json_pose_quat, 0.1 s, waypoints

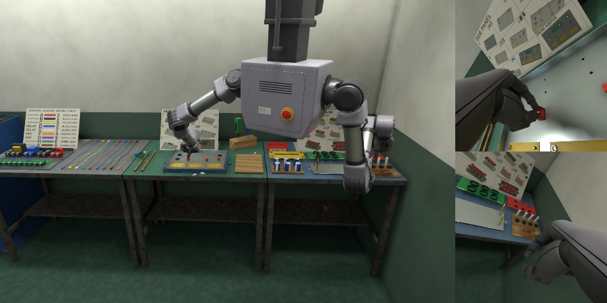R 460 -306 1005, 0 0 -100, 100 0 0, 3, tips 15 33 124, 22 60 126, 5 43 75, -11 40 66, -27 38 60. L 241 730 836, -5 21 -98, -62 -77 -14, 0, tips 13 -40 122, 21 -53 124, 5 -43 71, -11 -40 63, -27 -38 56. Base. Camera -1008 -420 1599, 76 51 -40, 56 -83 -1
{"right": {"position": [0.460, -0.306, 1.005], "rotation": [0.001, -0.708, -0.706, 0.001], "gripper": 0.003, "thumb": [0.015, 0.033, 0.124], "index": [0.022, 0.060, 0.126], "middle": [0.005, 0.043, 0.075], "ring": [-0.011, 0.040, 0.066], "little": [-0.027, 0.038, 0.060]}, "left": {"position": [0.241, 0.730, 0.836], "rotation": [0.093, -0.940, 0.323, 0.060], "gripper": 0.000, "thumb": [0.013, -0.040, 0.122], "index": [0.021, -0.053, 0.124], "middle": [0.005, -0.043, 0.071], "ring": [-0.011, -0.040, 0.063], "little": [-0.027, -0.038, 0.056]}, "base": [0.000, 0.000, 0.000]}

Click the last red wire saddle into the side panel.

{"right": {"position": [0.460, -0.309, 1.006], "rotation": [-0.002, -0.712, -0.703, 0.003], "gripper": 0.004, "thumb": [0.016, 0.033, 0.125], "index": [0.021, 0.060, 0.125], "middle": [0.005, 0.043, 0.074], "ring": [-0.011, 0.040, 0.067]}, "left": {"position": [0.238, 0.727, 0.824], "rotation": [0.092, -0.941, 0.322, 0.060], "gripper": 0.001, "thumb": [0.015, -0.043, 0.122], "index": [0.021, -0.049, 0.122], "middle": [0.005, -0.043, 0.069], "ring": [-0.011, -0.040, 0.061], "little": [-0.027, -0.039, 0.055]}}
